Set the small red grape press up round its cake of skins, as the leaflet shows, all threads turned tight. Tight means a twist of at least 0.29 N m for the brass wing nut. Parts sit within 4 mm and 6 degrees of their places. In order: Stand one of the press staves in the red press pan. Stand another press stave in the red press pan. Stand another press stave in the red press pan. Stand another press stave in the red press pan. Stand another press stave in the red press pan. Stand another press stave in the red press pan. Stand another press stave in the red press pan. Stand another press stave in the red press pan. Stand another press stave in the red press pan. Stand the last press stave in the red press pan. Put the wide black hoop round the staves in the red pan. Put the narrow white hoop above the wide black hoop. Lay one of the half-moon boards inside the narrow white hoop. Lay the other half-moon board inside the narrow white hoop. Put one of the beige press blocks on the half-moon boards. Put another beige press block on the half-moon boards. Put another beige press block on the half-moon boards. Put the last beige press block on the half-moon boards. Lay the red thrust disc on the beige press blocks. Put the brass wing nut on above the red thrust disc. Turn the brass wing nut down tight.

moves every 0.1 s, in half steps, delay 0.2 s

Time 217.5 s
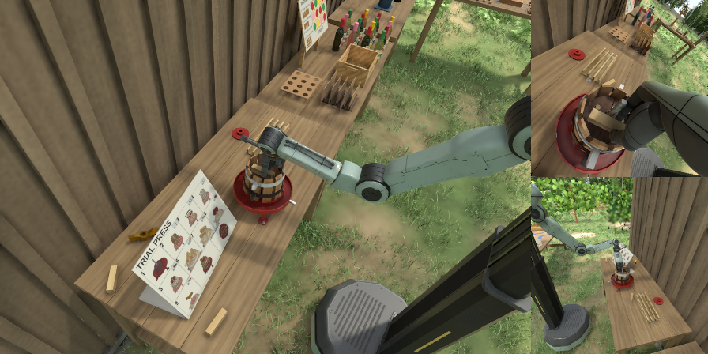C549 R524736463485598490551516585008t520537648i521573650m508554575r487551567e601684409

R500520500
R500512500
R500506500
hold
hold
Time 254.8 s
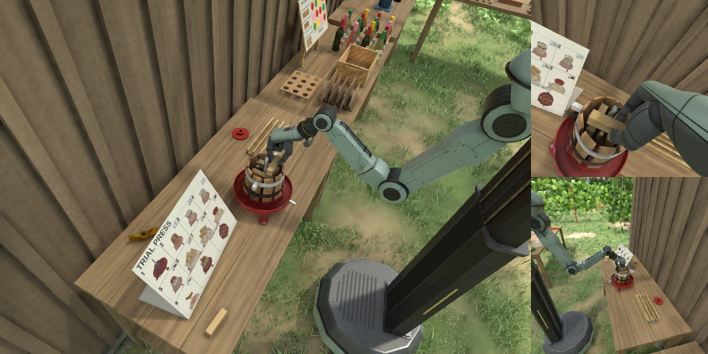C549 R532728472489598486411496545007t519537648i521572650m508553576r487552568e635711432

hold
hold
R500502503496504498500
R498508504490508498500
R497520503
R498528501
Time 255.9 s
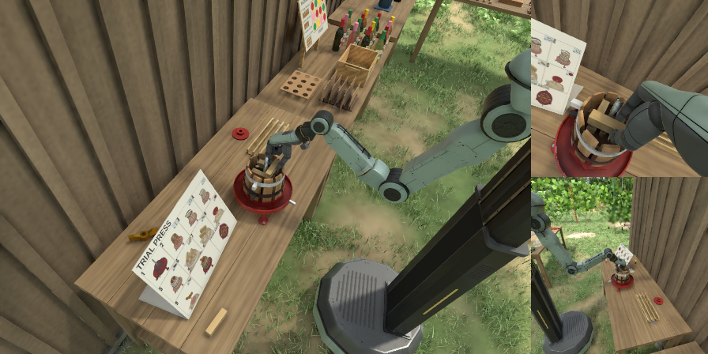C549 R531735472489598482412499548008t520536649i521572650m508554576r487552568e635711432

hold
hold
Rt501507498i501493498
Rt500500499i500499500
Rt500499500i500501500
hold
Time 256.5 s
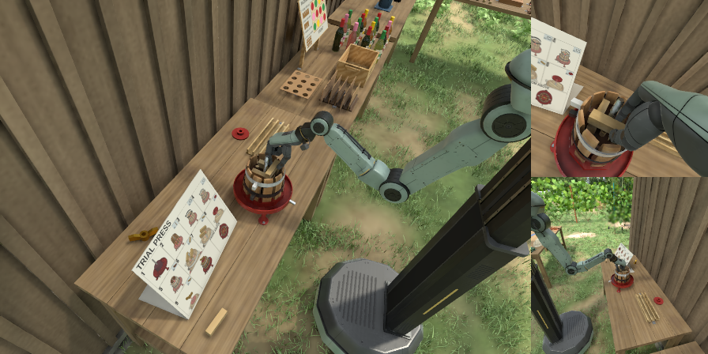C549 R531735472489598482412499548008t520536649i521572650m508554576r487552568e636711431

Rt500499500i500501499
Ri500501500
Rt500495500i499505500m500500501r500500501
Ri499507500m500501504r500498505
Rt500498500i499505500m500498508r500499506
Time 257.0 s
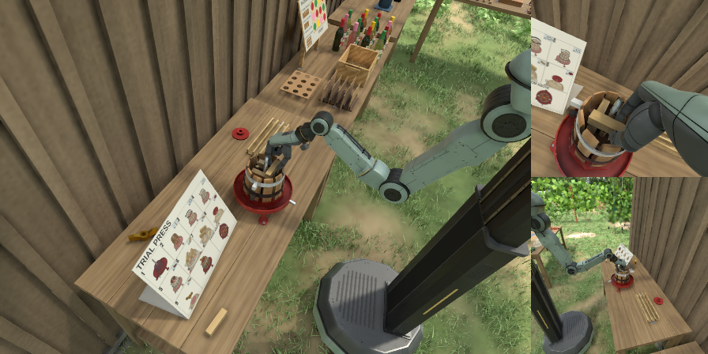C549 R531735472489598482412499548012t519534648i521575650m508554576r487552568e636711431

Rt500501500m500498509r500499506
R500488500m500499507r500499506
R500470500m499501504r500498505
R506456498502500499500m499500503r500499504
R515450496504498499500
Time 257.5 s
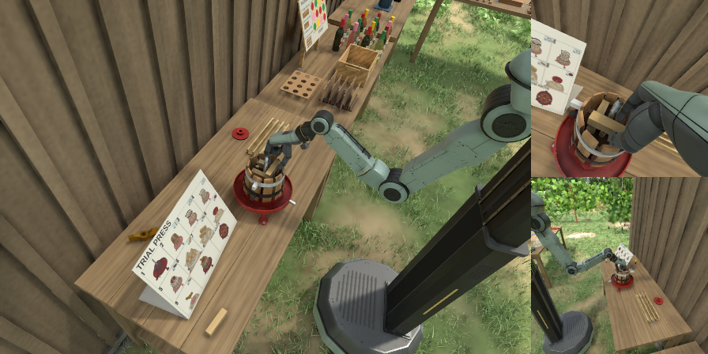C549 R531733472489598482412499548016t519531649i520581650m508553586r487549577e635711432

R519454482509492498500m500500502
R518462456514486498500m500500502
R512474433518482500500
R505484418520478499500
R498492423518480500500
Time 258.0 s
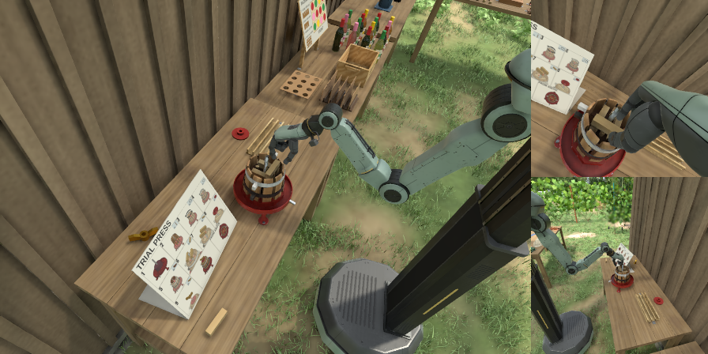C549 R536721464490599492408494539016t519532649i520581650m508552589r487549579e636712428

R497496440514486501500
R499498464507492499500
R500500487502496499500
hold
hold
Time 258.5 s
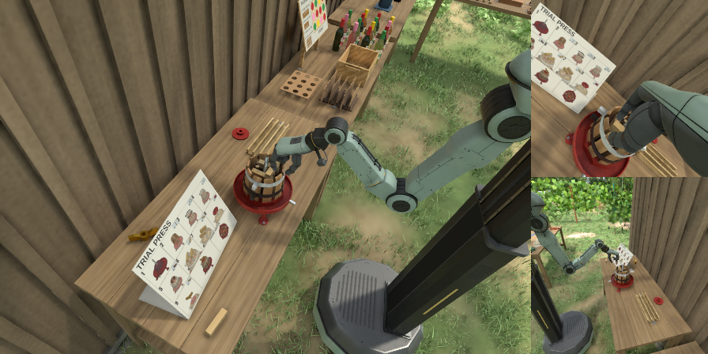C549 R536719450491600503404490527016t519532649i520581650m508552590r487549579e639714423

hold
hold
B500500497
B500500490
B500500478
B500500467
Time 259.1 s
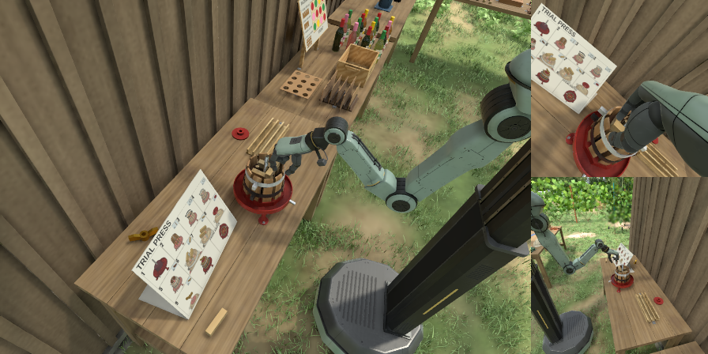C549 R536719451491600502404490527016t519532649i520581650m508552590r487549579e639714423

B500500458
R501500504 B500500450
B500500444
B500500441
B500500440
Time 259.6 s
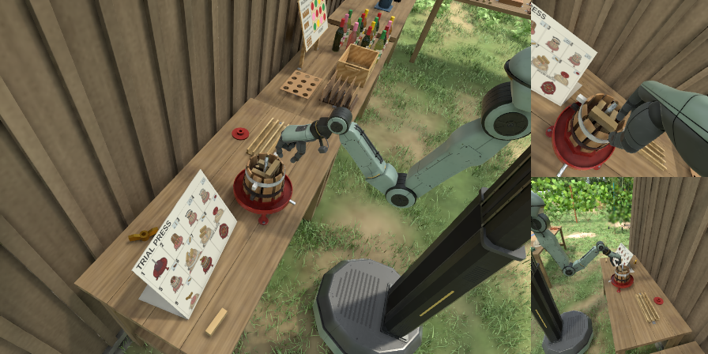C549 R543720471491600504409490540016t519532649i520581650m508552590r487549579e641714429

B500500441
B500500444
B500500450
B500500457
B500500465
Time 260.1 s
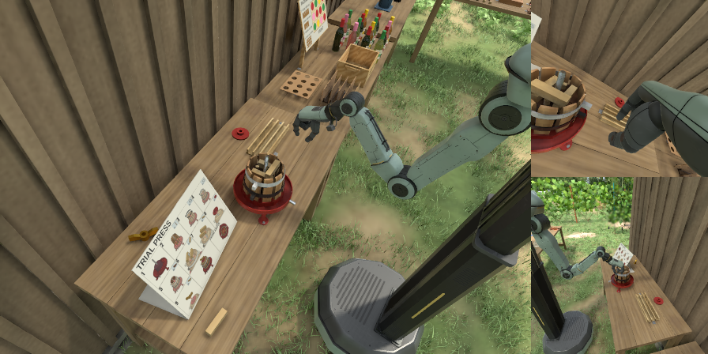C549 R561720501492600505420491560016t519532649i520581650m508552590r487549579e647714439

R499498497 B500500475
B500500487
R497500497 B502500496
B510500500
B522500501
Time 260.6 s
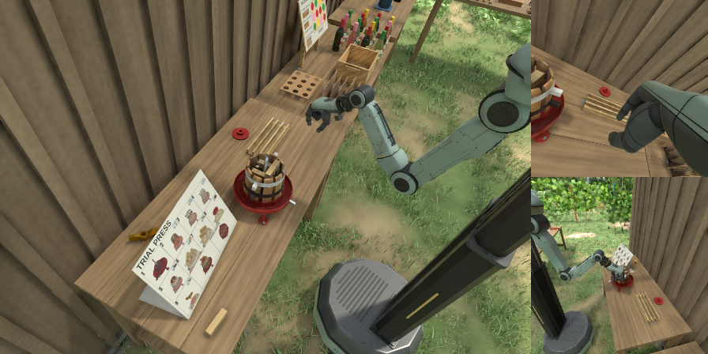C549 R573719515493600506428490569016t519532649i520581650m508552590r487549579e651714443

B533500501
B542500501
B549500500
B554500500
B555500500
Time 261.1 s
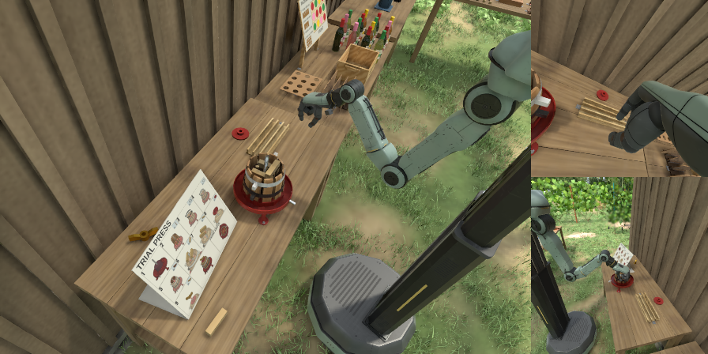C549 R563719524493600507428490569016t519532649i520581650m508552590r487549579e641714452

B553500500
B549500500
B542500500
B533500500
B523500500
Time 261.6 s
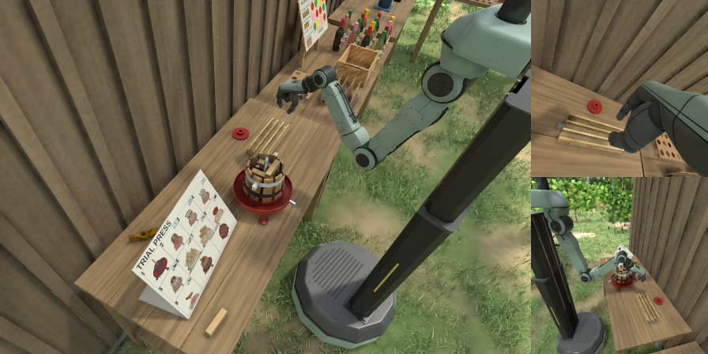C549 R541720545493600506428491569016t519532649i520581650m508552590r487549579e619714473

B511500500
B502500503
B499500510
B499500520
B500500529
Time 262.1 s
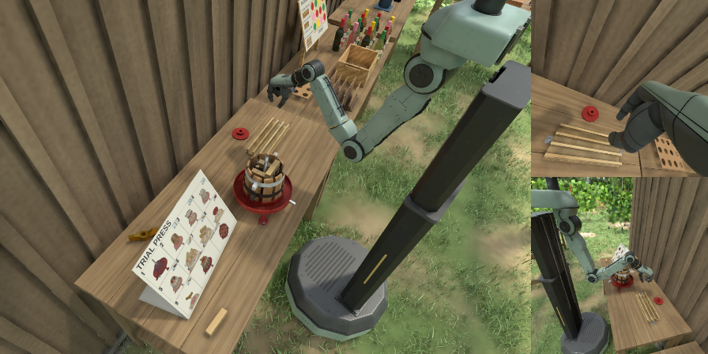C549 R533720552493600506428491568016t519532649i520581650m508552590r487549579e611713480

R496502500 B500500536
B500500543
B500500550
R501498498 B500500555
B500500559
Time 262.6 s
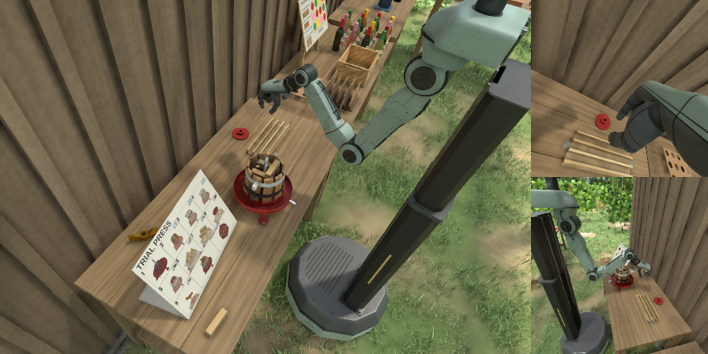C549 R519720535492600505419491558016t519532649i520581650m508552590r487549579e607714474

R498500499 B500500562
B500500563
B500500563
B500500562
B500500560
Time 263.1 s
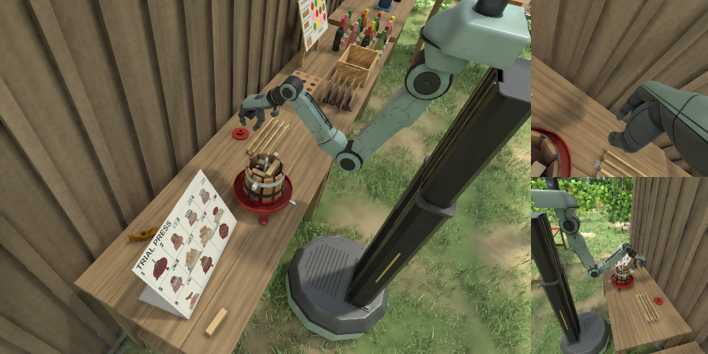C549 R502719503491600503408491537016t519532649i520581650m508552590r487549579e601714464

B500500556
B500500551
B500500545
R501500502 B500500539
B500500531
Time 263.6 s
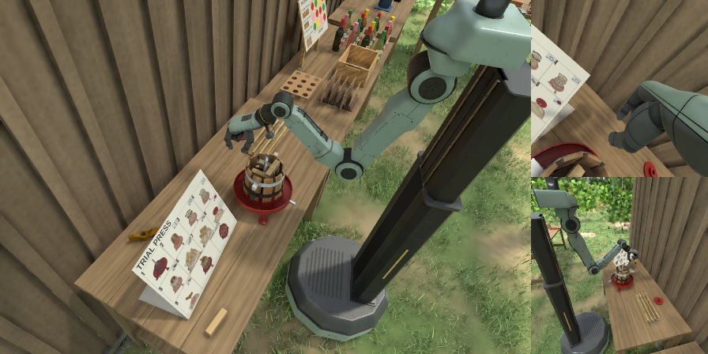C549 R493719472491600502402491518016t519532649i520581650m508552590r487549579e598714455

B500500522
R499500503 B500500513
hold
hold
R501500497 B500500500
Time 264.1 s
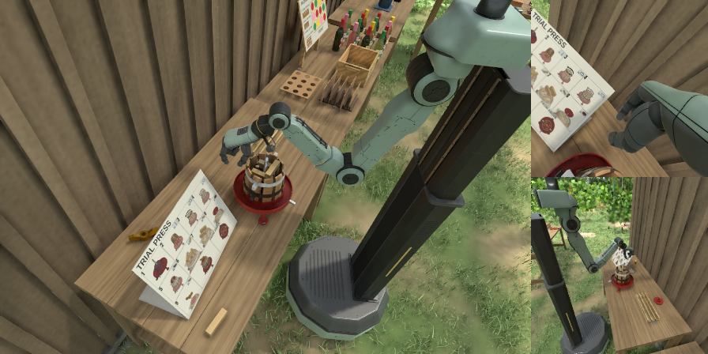C549 R491719456491600501401490507016t519532649i520581650m508552590r487549579e598714450

R499502478497502499500t500497500i500503500
R498504454493506499500
R497516431491508500500
R498526415489510501500
R497532406487510500500
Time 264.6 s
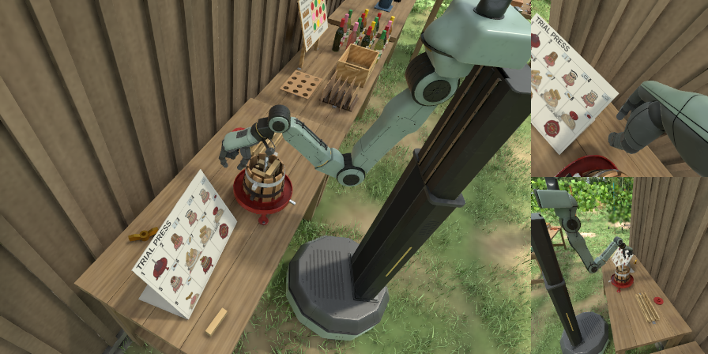C549 R491720451491600498401491510019t519530649i520583650m508552590r487549579e598714449

R496536403485510501500
R496538400485512501500
R497538402486512503500
R497538402486510503500
R497538402486510503500
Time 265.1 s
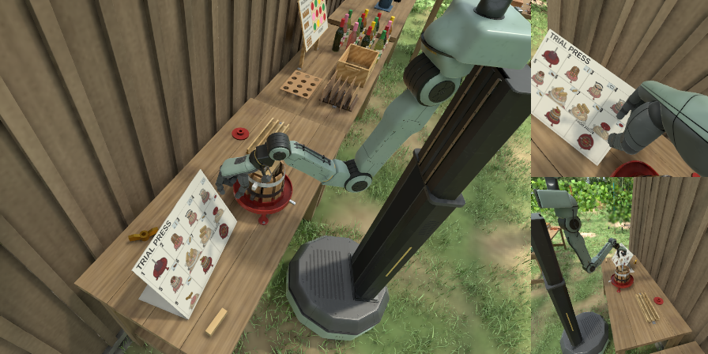C549 R490730421489598486403493522020t519529649i520583650m508552590r487549579e603715442

R497536402484512504500
R497538402484512504500
R497538402486510503500
R497538402486510503500
R497540402485512506500
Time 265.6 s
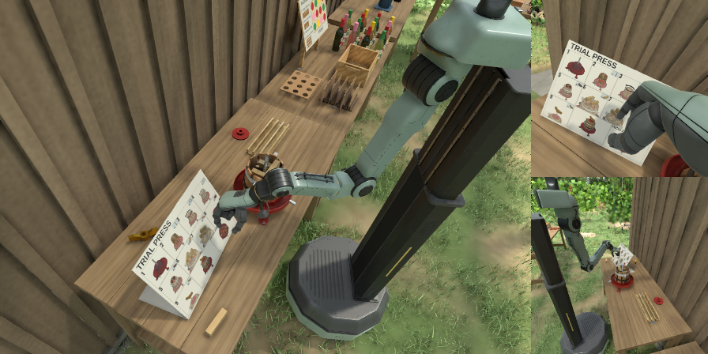C549 R490741393485595474406494534020t519529649i520584650m508552590r487549579e603714436

R497540402485512506500
R498540403487512505500
R498540403487512505500
R498542403485512506500
R497546406487510505500
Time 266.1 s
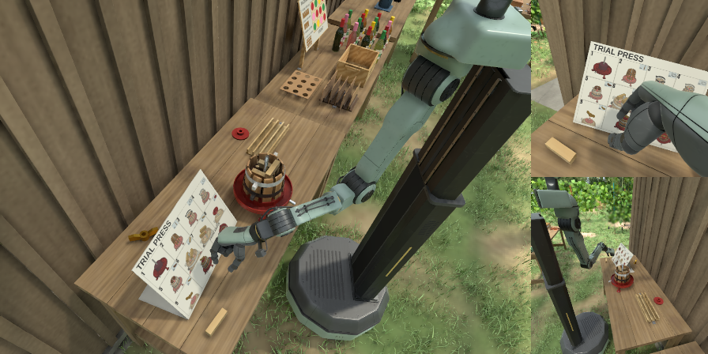C549 R489751368478591465410495544020t519529649i520584650m508552590r487549579e600712428

R499554417489510506500
R498556433489508506500
R500552457493504504500
R499542480496502502500
R500524496
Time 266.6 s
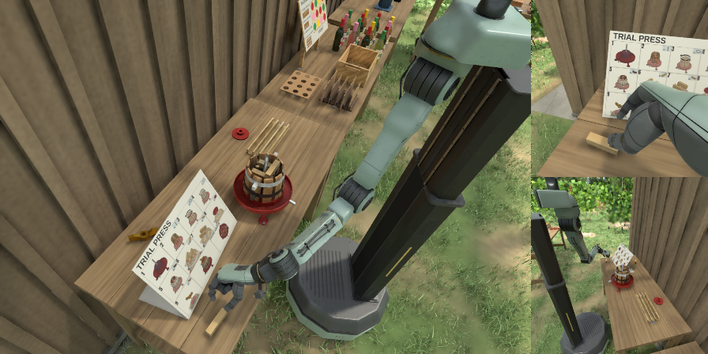C549 R489765343470585458415496553020t519529649i520584650m508552590r487549579e594707415

hold
hold
hold
hold
R498518501
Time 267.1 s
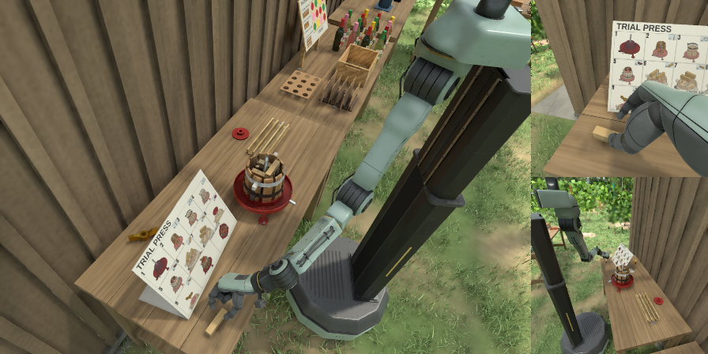C549 R489771340469585457416496554020t519529649i520584650m508552590r487549579e592705412

R499534503
R502540504
R503540501
R502536499499502498500
R500528500
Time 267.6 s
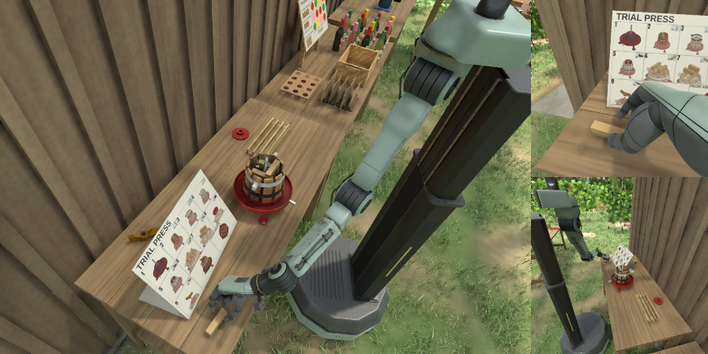C549 R489778341469585457416496554020t519529649i520584650m508552590r487549579e591704411

R501518502
hold
hold
hold
hold
Rt500502500i500497500
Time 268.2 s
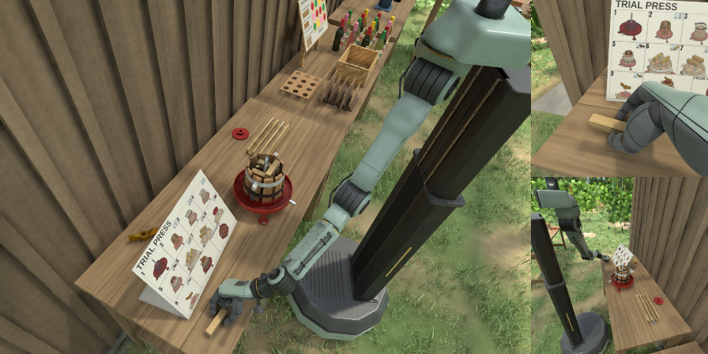C549 R489783341469585457416497555020t519529649i520584650m508552590r487549579e589702408

Rt500506500i500494500
Ri500494500
Rt500505500i500493500
Rt500504500i501494500
Rt500504500i501493500
Rt500504500i501493500
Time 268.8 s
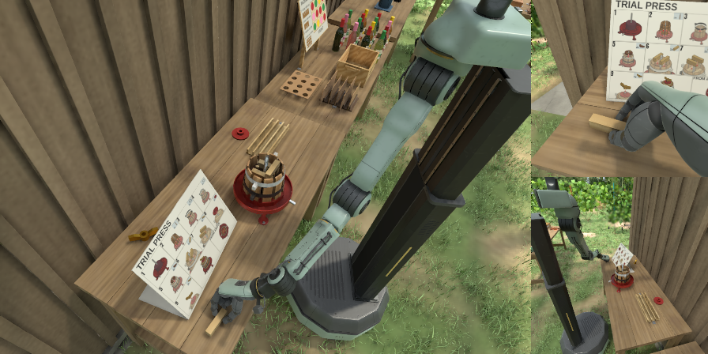C549 R489783341469585457416497555011t519535649i521576651m508552590r487549579e589702408

Rt500504499i500494498m500500499
Rt501509497i502490496m500500496r500500497
Rt501514495i502486494
R500496500i502487496m500500496r500500496
R500478500t501515496i502487496m500500496r500500497
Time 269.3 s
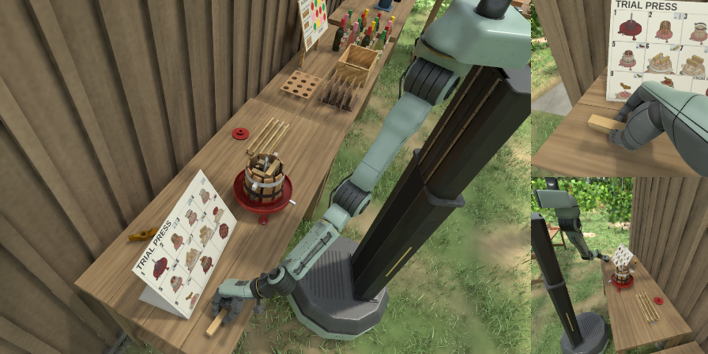C549 R489783341469585457416497555008t520536649i521572650m508553587r487549578e589702408

R498460501m500500496r500500497
R499450507t502514497i502486496m500500496r500500497
R504448516m500500496r500501497
R506450533501498502500
R508450550m500500497r500501497
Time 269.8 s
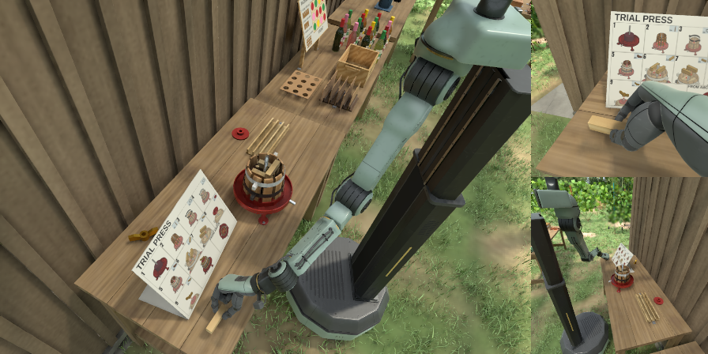C549 R489774342469585457416497555007t519537648i521572650m508553581r487549573e592705411

R513452570500498500500t503514496m500500497r500501497
R514452586
R517456595m500501498r500501498
R518460597500498500500
R516462598
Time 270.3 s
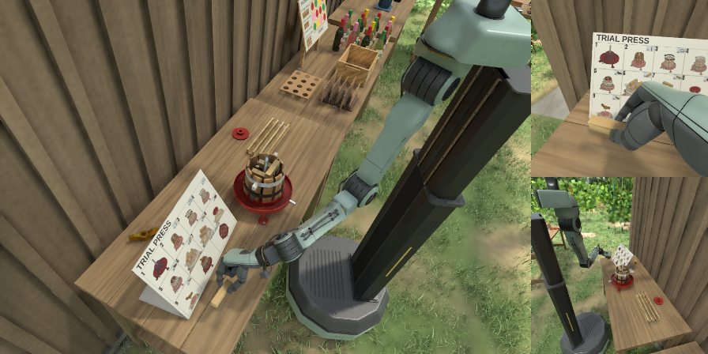C549 R492760360470585457415497553007t519537648i521572650m508553577r487551569e602712426

R515462596500498500500
R515462596
R516464598500498500500
R518464597
R518462597
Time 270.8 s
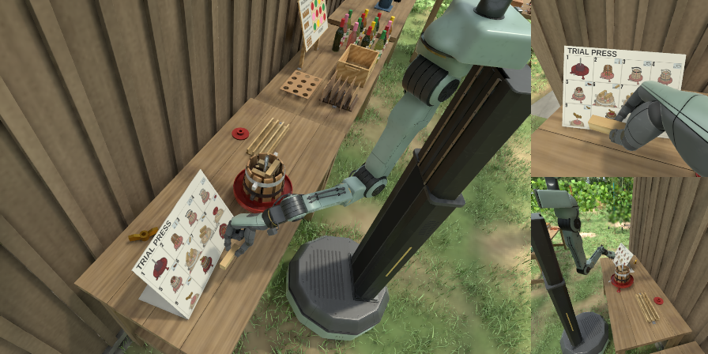C549 R497749387471585456414497551007t520537648i521572650m508554576r487551568e615717440

R517462595500498500500
R517464595
R516464598
R516464598503498501500
R518464597
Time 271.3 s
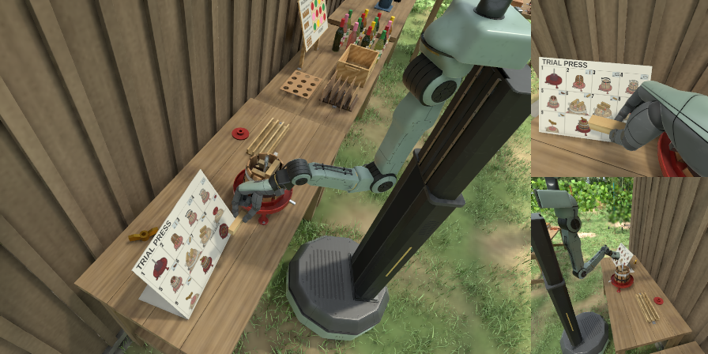C549 R501739414472584455413497550007t520537648i521572650m508554576r487551568e626718447

R517464595
R517464595500498500500
R518464597
R516464598
R518466597501498497500
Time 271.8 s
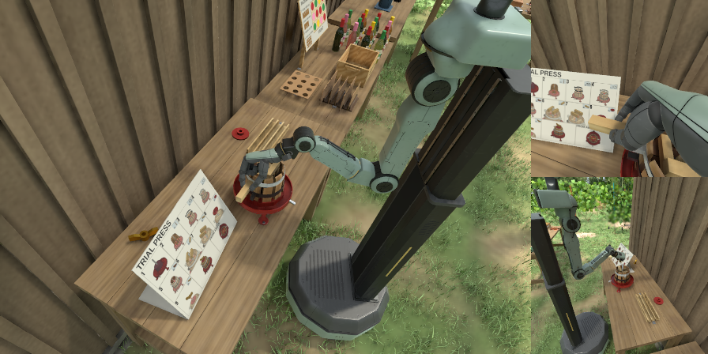C549 R506728442472584454412497548007t520537648i521572650m508554576r487551568e629718447

R520466596
R522470597
R527480590502498499500
R532494576
R531516554
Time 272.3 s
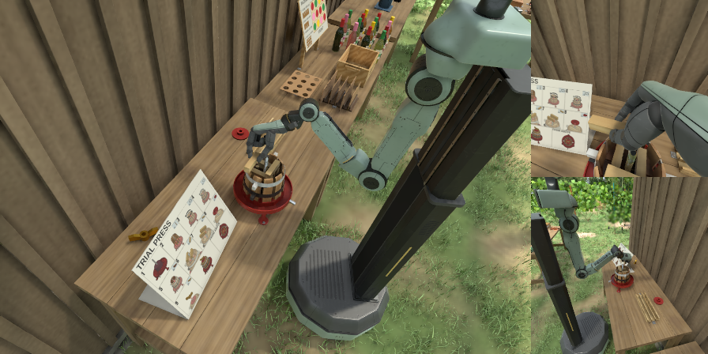C549 R513719471473585454411497546007t520537648i521572650m508554576r487551568e621717450

R527534529
R517542511
R508540502500500500500
R502526499
hold
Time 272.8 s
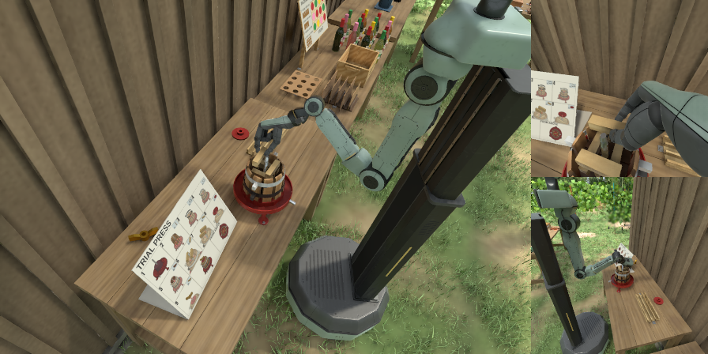C549 R519727479474585454411497545007t520537648i521572650m508554576r487551568e624718448

hold
R500500500
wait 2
R499506503496502497500
R499512503491504496500
R499522503
R499530503
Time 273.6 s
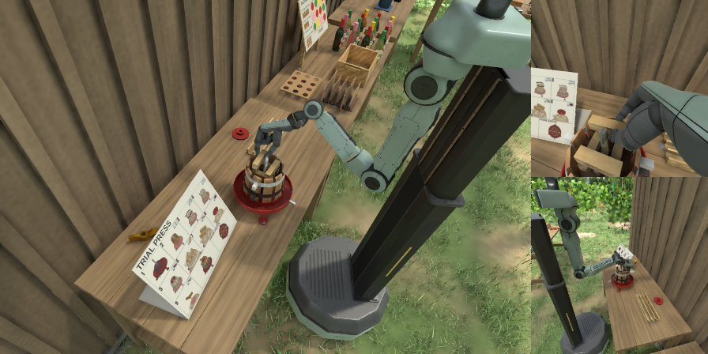C549 R519729479474584453411498546007t520537648i521572650m508554576r487551568e625718448

R500526500
R502516499500500500500
R502510499
hold
hold
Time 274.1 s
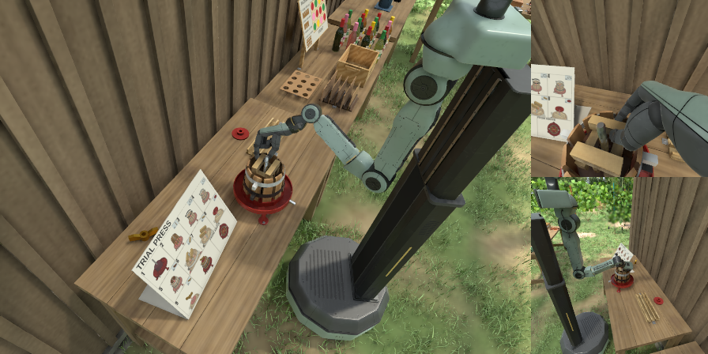C549 R519735480474583451412501547007t520537648i521572650m508554576r487551568e626718447

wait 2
Rt501507498i501493498
Rt501500500i500499500
Rt500499500i500501500
hold
Rt500499500i500501500
Ri500501500
Rt500496500i499505500m500500501r500500501
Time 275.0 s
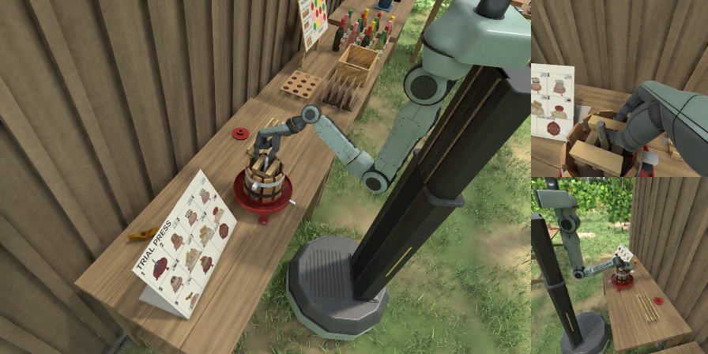C549 R519735480474583451412501547010t519535649i521574651m508554576r487551568e626718447

Rt500495500i499507499m500501504r500498506
Rt500496500m500499508r500497508
Rt500499500i500503500m500499505r500498508
Rt500502500m500499507r500499506
Ri500499500m500499506r500500504
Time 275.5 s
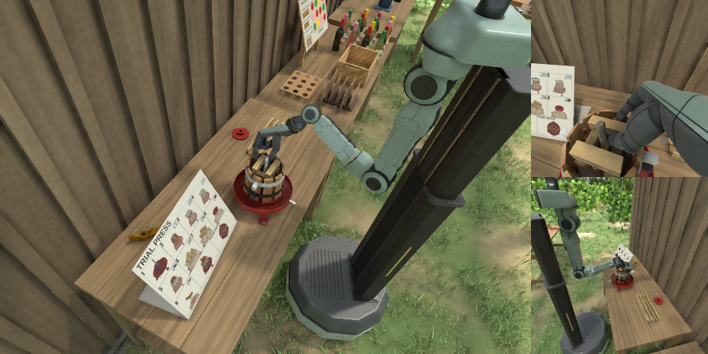C549 R519735480474583451412501547018t519530649i520580650m508554580r487549573e626718447

R500490500m500499505
R500470500m500500503
R498464508500502500500
R495470525500508500500
R490484546500514500500
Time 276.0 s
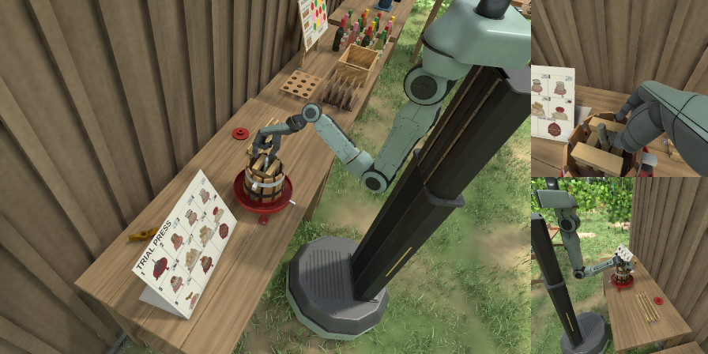C549 R519732480474583451412501547016t519532649i520580650m508552588r487548579e625718447

R487498568502520499500
R483512584504524498500
R480522590504528498500
R479530593504530500500
R479534593504530500500
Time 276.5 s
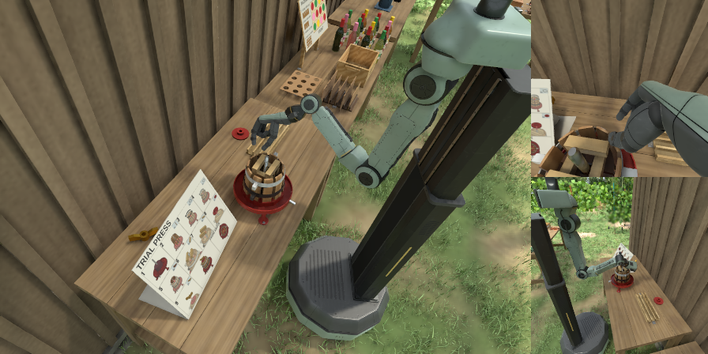C549 R515729494468584456420501560016t519532649i520580650m508552589r487548579e620717452

R479536593504532498500
R480538590504532498500
R480540590506530499500
R478540591506530499500
R477540589505532497500
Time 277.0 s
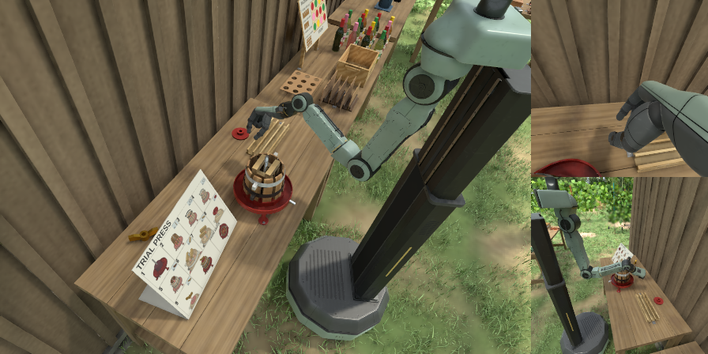C549 R508740523457585470442500582016t519532649i520580650m508552589r487548579e612716461

R479540588505532497500
R479542588504530498500
R477542589504530498500
R479544588505530497500
R478548586505530497500
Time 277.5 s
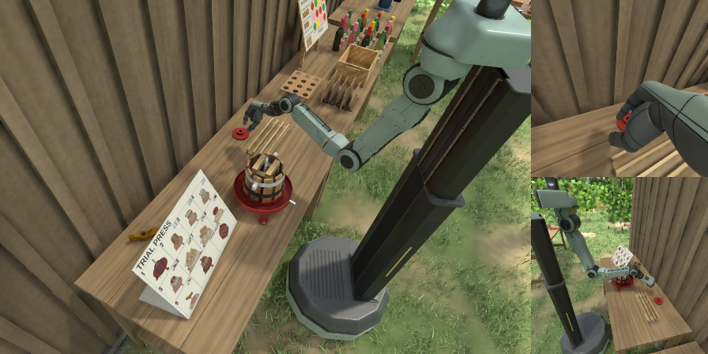C549 R502750546453587483465499593016t519532649i520580650m508552589r487548579e604713469

R481552578504528498500
R483554566504524498500
R489554547503518496500
R494546526504510498500
R497534511502506499500
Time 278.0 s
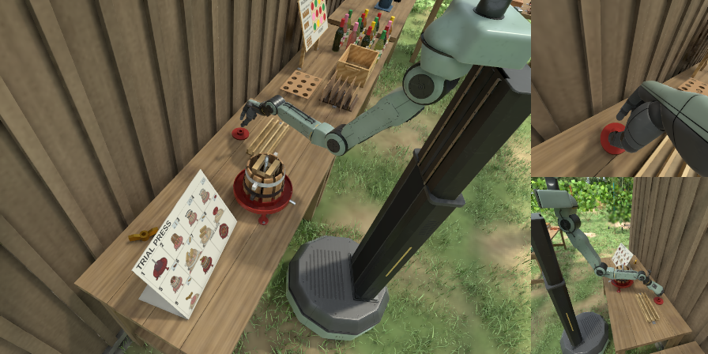C549 R496764569452588497489498599016t519532649i520580650m508552589r487548579e591705481

R498516501
hold
hold
hold
hold
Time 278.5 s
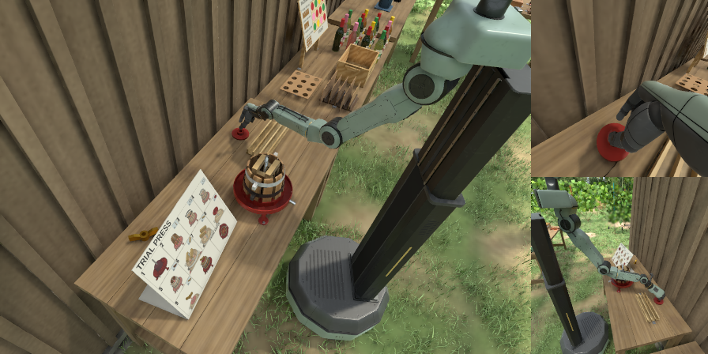C549 R495771573453588500495497600016t519532649i520580650m508552589r487548579e587702485

Rt500497500i499503500
Rt500493500i499507500
Rt500490500i499510500
Rt500491500i499509500
Rt500495500i500505500
hold
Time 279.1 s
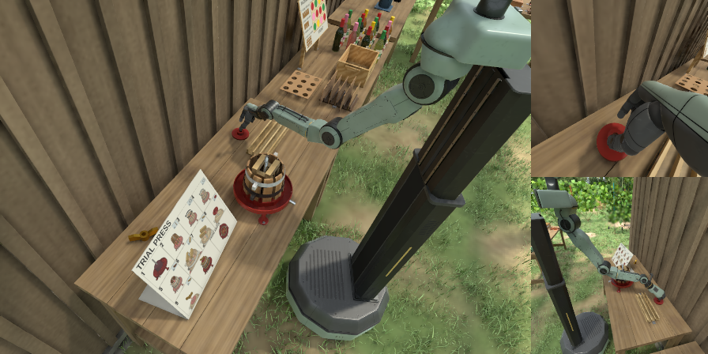C549 R495771573453588500495497600030t519523649i519590650m508553589r487548579e587702485

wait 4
R500508500
R502526499
R504538498
R502540499
R500536500
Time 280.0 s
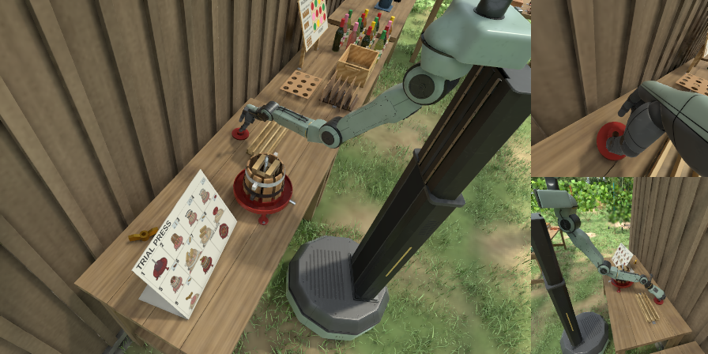C549 R495774573453588500494497600032t519521649i520592650m508553589r487548579e586701486

R500534500
R502526499
R500512500
hold
R501506497502500499500
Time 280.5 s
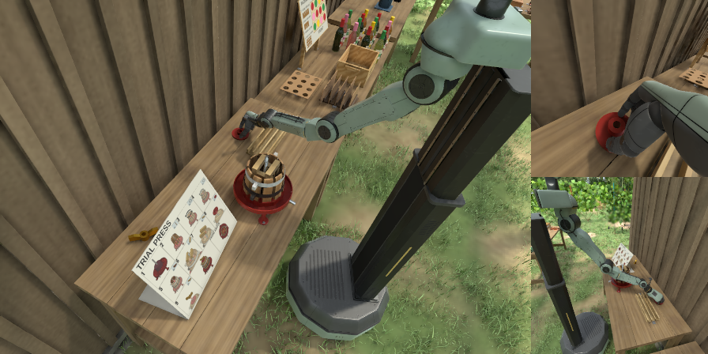C549 R495783573453588500494497600033t519521649i520592650m508553589r487548579e583698489

hold
hold
R502506499500500500500t499503500i500498500
Rt500506500i500495500
Rt499506500i500495500
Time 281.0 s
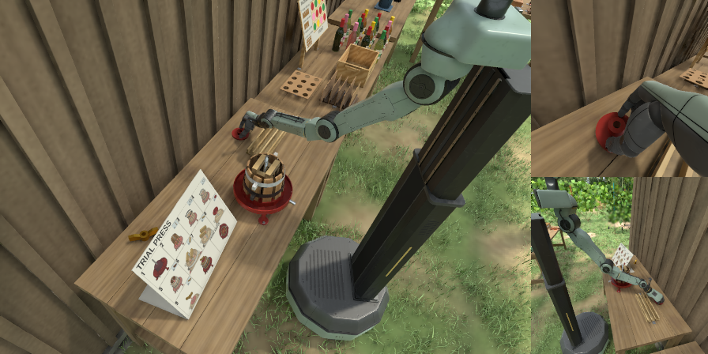C549 R495783573453588500494496600032t520521649i520592650m508553589r487548579e582698489

Ri500495500
Rt499505500i500494500
hold
Rt498505500i500494500
Rt498505500i500499500
